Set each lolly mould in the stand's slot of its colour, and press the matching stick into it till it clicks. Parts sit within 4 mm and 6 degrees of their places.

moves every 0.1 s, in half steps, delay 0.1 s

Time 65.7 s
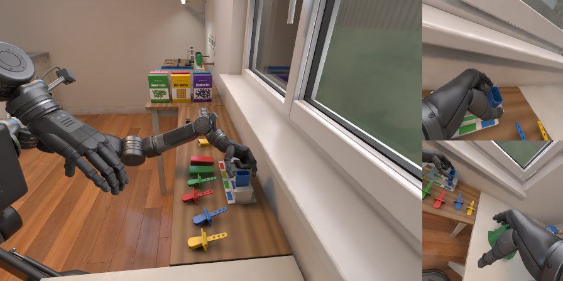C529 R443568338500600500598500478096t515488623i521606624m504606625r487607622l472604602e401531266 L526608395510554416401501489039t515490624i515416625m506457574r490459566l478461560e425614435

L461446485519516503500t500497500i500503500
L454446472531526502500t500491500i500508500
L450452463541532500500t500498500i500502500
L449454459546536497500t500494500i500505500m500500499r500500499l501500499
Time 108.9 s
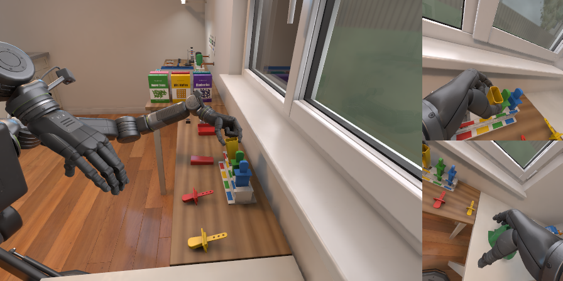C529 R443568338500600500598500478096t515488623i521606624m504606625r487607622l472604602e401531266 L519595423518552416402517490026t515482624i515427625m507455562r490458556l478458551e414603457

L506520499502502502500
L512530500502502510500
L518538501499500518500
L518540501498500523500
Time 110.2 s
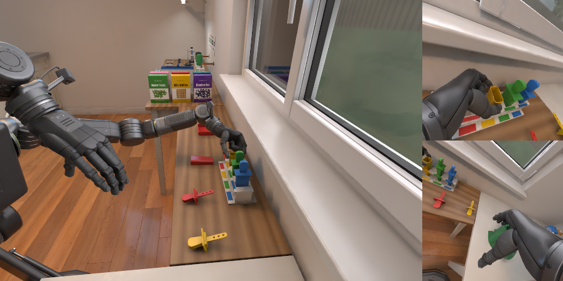C529 R443568338500600500598500478096t515488623i521606624m504606625r487607622l472604602e401531266 L524610423508553416400501491026t516482624i515427625m507455562r490458556l478458551e420602451

Lt500501500i500499500
Lt500501500i500499500
Lt500502500i500498500
Lt500502500i500498500
Lt500505500i500494500m500501502r500501501l500501501
Lt500506500i500492500m500501505r500503503l500502504
Lm500501506r500501506l500501503
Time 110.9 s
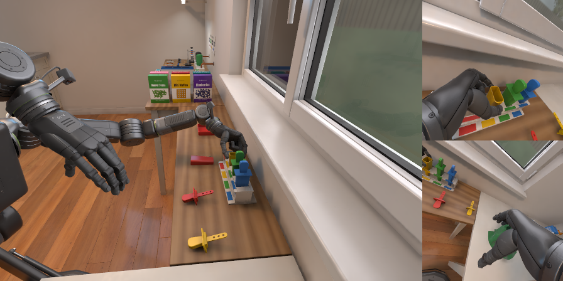C529 R443568338500600500598500478096t515488623i521606624m504606625r487607622l472604602e401531266 L524610423508553416400501491034t516487624i515421626m507455564r490459557l478459552e420602451

Lm500500506r500500505l501502503
Lm500500506r500500503l501502503
Lm500501505r500500502l501501503
Lt499500500r500500502
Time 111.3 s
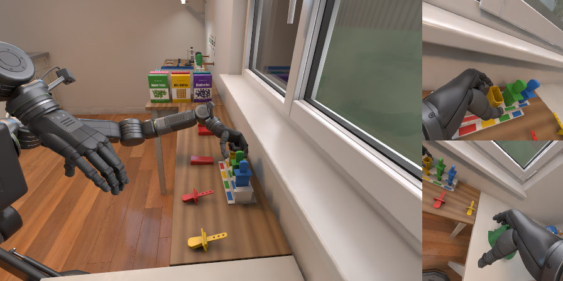C529 R443568338500600500598500478096t515488623i521606624m504606625r487607622l472604602e401531266 L524610423508553416400501491039t516490624i515416626m507456572r490460563l479462557e420602451

Lr500500502
Lr500500502l500500501
Lr500500502l500500501
L496484501506504501500l500500501
L493462507515512501500
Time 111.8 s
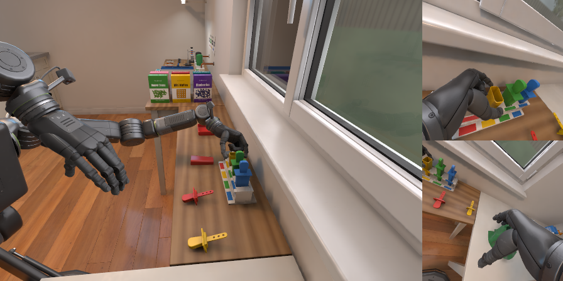C529 R443568338500600500598500478096t515488623i521606624m504606625r487607622l472604602e401531266 L524610423507554416400501492039t515490624i515416626m507457574r490460566l479462559e420602450

L483436497526524499500
L466422472536534499500
L454422442544538498500t500496500i500505500
L446432421546540495500
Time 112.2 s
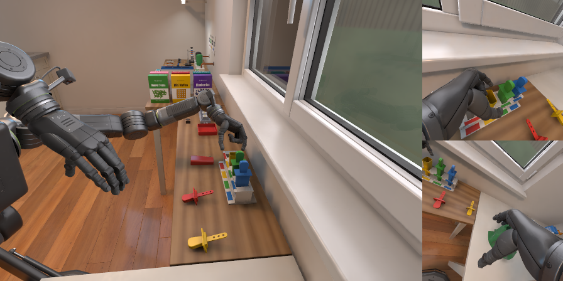C529 R443568338500600500598500478096t515488623i521606624m504606625r487607622l472604602e401531266 L518597420493571430401501512038t515490624i515417626m507457574r490460566l479462559e425591449

L444446407545540491500t500496500i500505500
L444456401542542488500t500496500i500505500e516476487
L444464397542542486500e517478483
L443470395542542484500t501496500e518480478
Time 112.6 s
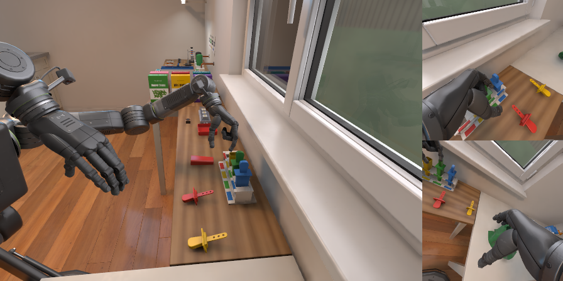C529 R443568338500600500598500478096t515488623i521606624m504606625r487607622l472604602e401531266 L507589402483589458408501539029t515485624i515424626m507457574r490460566l479462559e428586447

L443474393541540480500i500504500l500499500
L443480393538540476500t501493499i501508499m500500498r500500498l500499499
L443486391536542475500t500499500i500501500m500500501r499500500l500500501
L443492393534542473500i500496500r500500501
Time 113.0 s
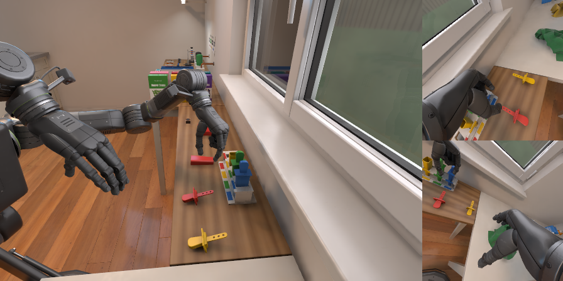C529 R443568338500600500598500478096t515488623i521606624m504606625r487607622l472604602e401531266 L496586383491599488422501563021t516479624i516430625m507457573r490460565l478461559e432584441

L445500390533542469500r500500501
L449510392530540466500
L454524395528540464500
L458540398526540465500
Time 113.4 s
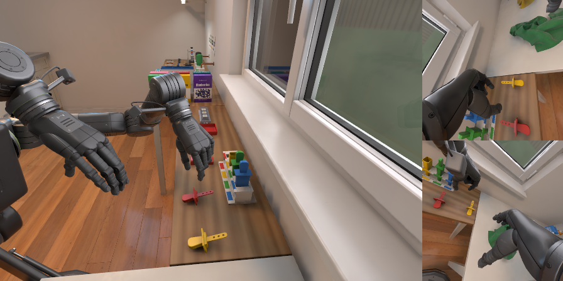C529 R443568338500600500598500478096t515488623i521606624m504606625r487607622l472604602e401531266 L487588363513599508442501582026t515481624i515424625m507457575r490460566l478461560e435584434

L471560410523542463500
L484580426519542460500e498540488
L498596447516542458500
L510604470514540457500
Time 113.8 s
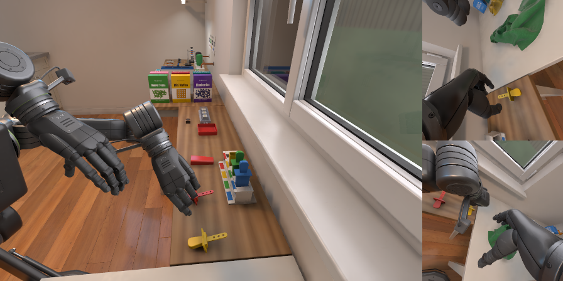C529 R443568337500600500598500478096t515488623i521606624m504606625r487607622l472604602e401531266 L485603348542590514468500595026t515481624i515424625m507457575r490460566l478461560e435592430

L518598486511538459500
L518580497506532466500
L513552502504522477500
L504526501
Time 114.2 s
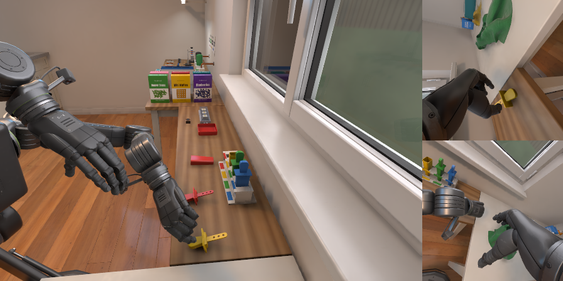C529 R443568338500600500598500478096t515488623i521606624m504606625r487607622l472604602e401531266 L489619347564577507489500599026t515481624i515424625m507457575r490460566l478461560e430601436

hold
hold
hold
L504512499498500500500
L508526500
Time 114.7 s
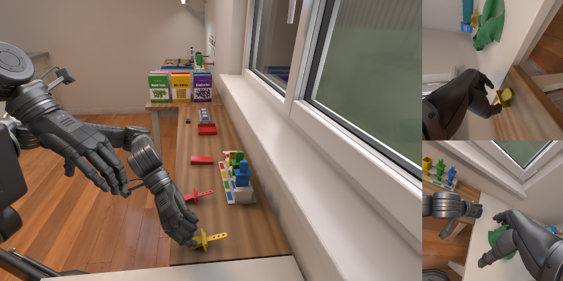C529 R443568338500600500598500478096t515488623i521606624m504606625r487607622l472604602e401531266 L489620346565576507490500600026t515481624i515424625m507457575r490460566l478461560e430602436

L511536502
L510534500t500496500i500503500
L508528499i500502500m500500499
L506520499t500491499i500508499m500500498r500500498l501499498
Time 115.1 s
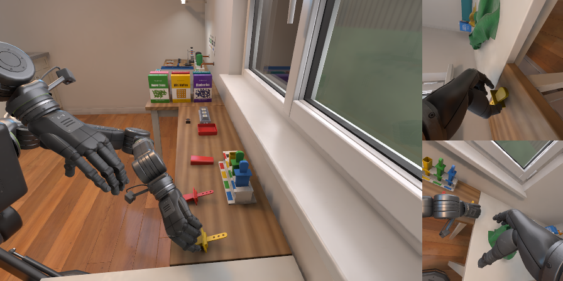C529 R443568338500600500598500478096t515488623i521606624m504606625r487607622l472604602e401531266 L492627347565576506490500600023t515480624i515426625m507457575r490460566l478461560e428605436

L502508500t500499500i499500500m499500500r500500499l501500500
Lt500494499i500506499m500500499l501500499
L498498498t500503500i500499500m500500501r500500501l500500501
Lt500499500i500501500
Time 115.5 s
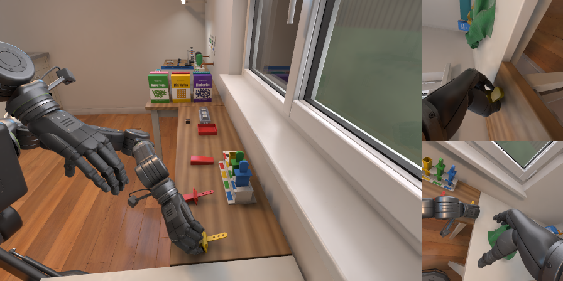C529 R443568338500600500598500478096t515488623i521606624m504606625r487607622l472604602e401531266 L493629347565576506490500600016t515475624i515430625m506457574r490460566l479461559e428606436

Lt500498501i500502501
hold
Lt500496500i500505500
Lt500495500i500506500
Lt499495500i500506500
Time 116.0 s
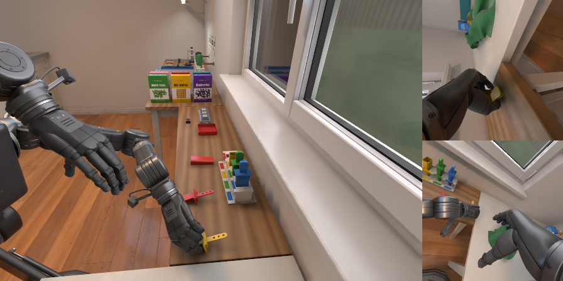C529 R443568338500600500598500478096t515488623i521606624m504606625r487607622l472604602e401531266 L493629347565576506490500600011t516472625i515433626m506457574r490460566l479461560e428606436

Lt500497499i500504499
Lt501491497i502510497m500499498r500500498l500500498
Lt502484494i503515494m500500497r500500497l501500497
Lt501483494i502516494m500500497r500500497
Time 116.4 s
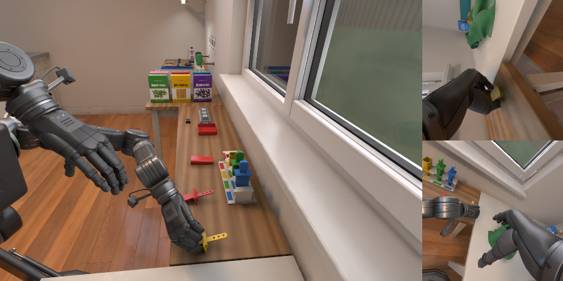C529 R443568338500600500598500478096t515488623i521606624m504606625r487607622l472604602e401531266 L493629347565576506490500600010t515471624i516436625m506456573r490460565l479461559e428606436

Lt501482495i502516495m500500497r500500497l501499497
Lm500500497r500500497
Lm500500497r500500497l500500498
Lm500500497r500500497l500500498
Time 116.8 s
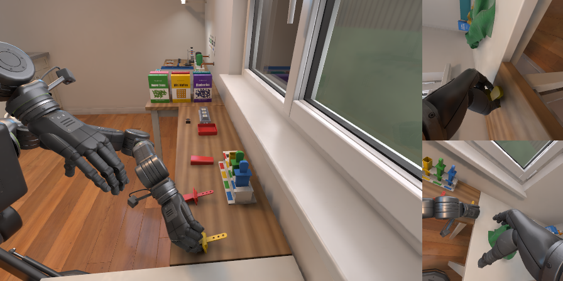C529 R443568338500600500598500478096t515488623i521606624m504606625r487607622l472604602e401531266 L493629347565576506490500600008t515469624i516435625m507456569r490460561l479460555e428606436

hold
Lt502484495i502518495m500500497r500499497l500499498
L500486502499494506500
L503468506497486515500m500500497l500499498
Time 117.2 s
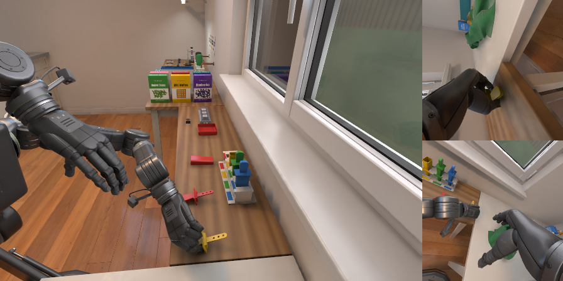C529 R443568338500600500598500478096t515488623i521606624m504606625r487607622l472604602e401531266 L493629347564577507489500599008t515469624i515435626m507456565r490459558l479459552e428605436

L508446519493476526500
L511432539489468537500i503517494m500499498r500499499l500499499
L517424556484462542500
L519428566480460543500
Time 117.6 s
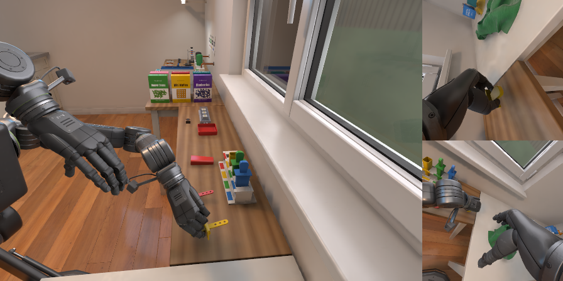C529 R443568338500600500598500478096t515488623i521606624m504606625r487607622l472604602e401531266 L494618354543589511470503595009t516469624i515436625m507456563r490458556l478458551e431599435

L520432572476460543500r499498499
L518436574473460542500
L519436576471460538500e496468523
L517440578468462537500e491470528
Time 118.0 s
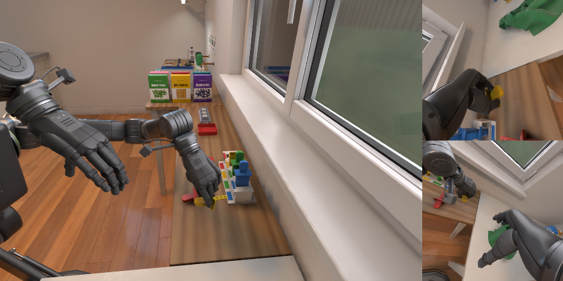C529 R443568338500600500598500478096t515488623i521606624m504606625r487607622l472604602e401531266 L498606368514599502444506582009t516469624i515436625m507455563r490457556l478458551e431593439

L517442580466462533500
L517446580465462531500
L518448582463462529500
L518450584460462526500
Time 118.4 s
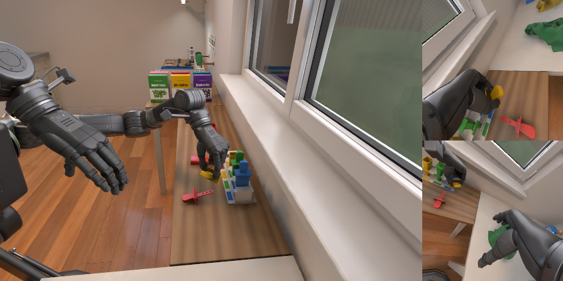C529 R443568338500600500598500478096t515488623i521606624m504606625r487607622l472604602e401531266 L501595383494598479423509563009t516469624i515436625m507455563r490457556l478458551e429589444

L518452586457464522500
L518454586457464518500
L518456584456464516500
L518460586456464513500
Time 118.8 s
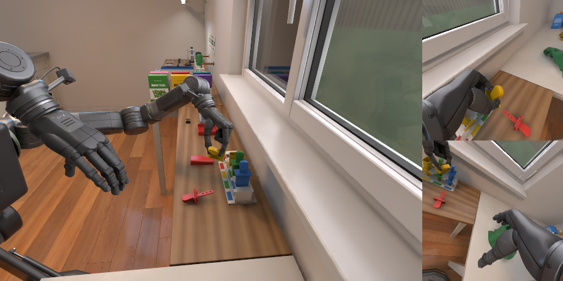C529 R443568338500600500598500478096t515488623i521606624m504606625r487607622l472604602e401531266 L505586399489586450409512539009t516469624i515436625m507455563r490457556l478458551e424589451

L523466587453464509500
L525474587454466505500
L532488583454466503500
L541506574453466501500e476528515
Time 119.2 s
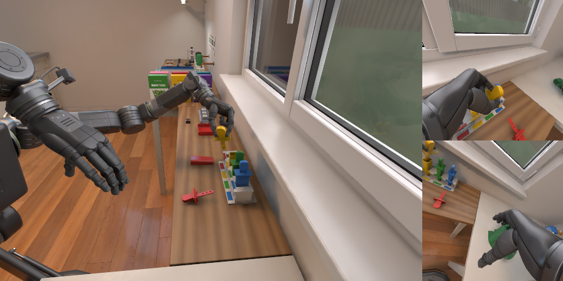C529 R443568338500600500598500478096t515488623i521606624m504606625r487607622l472604602e401531266 L511580415500565424402515512009t516469624i515436625m507455563r490457556l478458551e419592456

L543524557457468498500e479536508
L537536534465474497500e482540501
L523530514477482496500
L511516502
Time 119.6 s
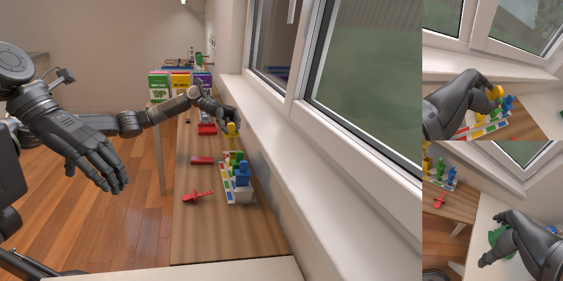C529 R443568338500600500598500478096t515488623i521606624m504606625r487607622l472604602e401531266 L519586423516544412402516491009t516469624i515436625m507455563r490457556l478458551e416598457

hold
L498496498500500498500
hold
hold
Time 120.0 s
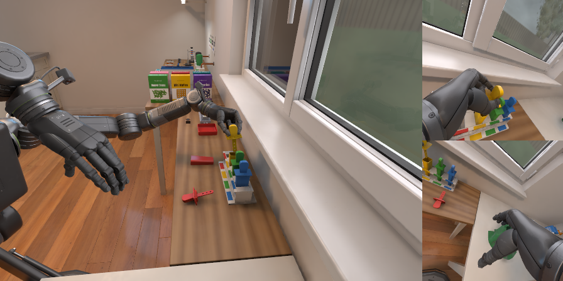C529 R443568338500600500598500478096t515488623i521606624m504606625r487607622l472604602e401531266 L520586423517543411402517489009t516469624i515436625m507455563r490457556l478458551e415599457

L497510496502504498500
L501524496504506497500
L507542497503504504500
L512550498500502510500
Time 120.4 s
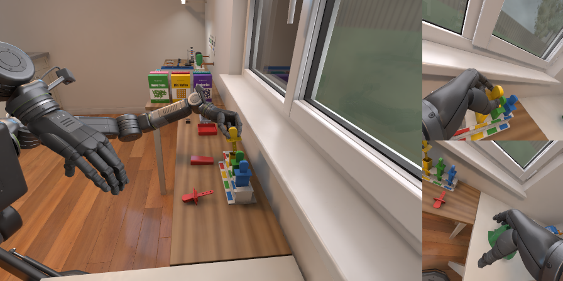C529 R443568338500600500598500478096t515488623i521606624m504606625r487607622l472604602e401531266 L521591423515544411402517492009t516469624i515436625m507455563r490457556l478458551e416600456

L514552499498500521500
L512546500497500527500
L508536500500500522500
L502532500
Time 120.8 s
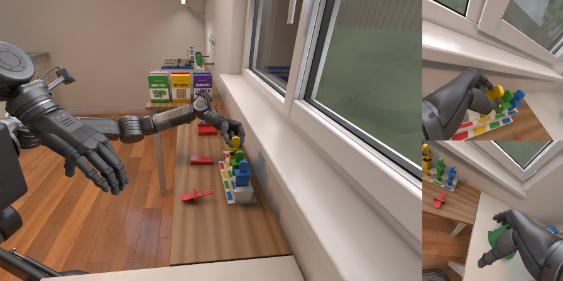C529 R443568338500600500598500478096t515488623i521606624m504606625r487607622l472604602e401531266 L523599423509544411400503492009t517470624i516436625m507455563r490457556l478458551e420599452

L500530498501500504500
L498530498
L498528498t499483495
L498522498
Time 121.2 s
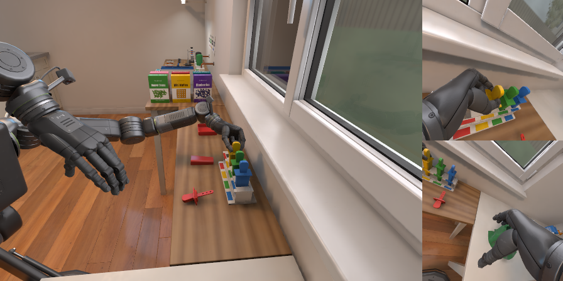C529 R443568338500600500598500478096t515488623i521606624m504606625r487607622l472604602e401531266 L524604423508544410400502492009t517470624i516436625m507455563r490457556l478458551e420601451

L496518499
L498516498
hold
hold
Lt496483495
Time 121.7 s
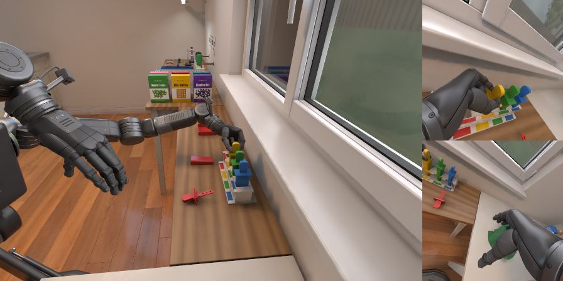C529 R443568338500600500598500478096t515488623i521606624m504606625r487607622l472604602e401531266 L523604423508543410400502492009t518470624i516436625m507455563r490457556l478458551e420601451

L497510496t498492498i501508498
L497502496t501500500i500501500
L498494498t500501500i500499500
L498490498t500501500i500498500
L498488498t500501500i500498500
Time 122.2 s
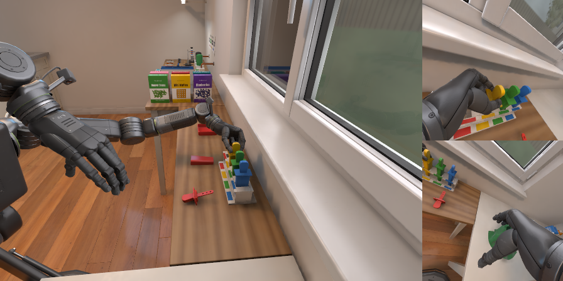C529 R444568338500600500598500478096t515488623i521606624m504606625r487607622l472604602e401531266 L524604423508544411400501492012t519472625i516434625m507455563r490457556l478458551e420601451

Lt500502500i500498500
Lt498509500i499492500m500501504r500502504l501502502
Lt497509500i499491500m500502507r500501503l500501503
Li499494500m500501509r500502507l501502506
